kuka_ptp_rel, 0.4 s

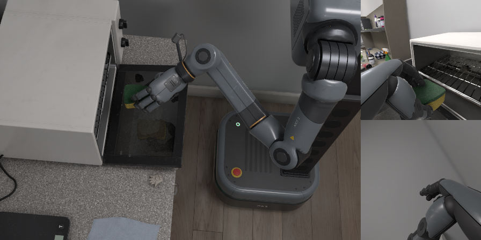R joints 13 16 -12 143 7 -52 80, 533 -111 1385, 58 80 -14, 77 -48 43, 96, tips 17 -13 122, 29 106 124, 6 107 125, -18 107 121. L joints 3 28 -39 120 -34 -87 114, 532 193 1043, 60 -10 -80, -43 -87 -22, 44, tips 17 -15 124, 26 -74 125, 6 -78 125, -15 -72 121. Torso joints 785. Camera 419 884 2312, 0 -44 -90, -100 -8 4

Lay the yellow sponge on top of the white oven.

R: PTP_REL {A1 -0.10, A2 -0.03, A3 -0.07, A4 0.01, A5 -0.10, A6 0.08, A7 -0.02}
L: PTP_REL {A1 1.88, A2 -0.07, A3 1.35, A4 2.86, A5 1.08, A6 -2.15, A7 -2.98}
L: GRIP(29.8)
L: SET_thumb({thumb_x -0.1, thumb_y -1.2, thumb_z 0.1})
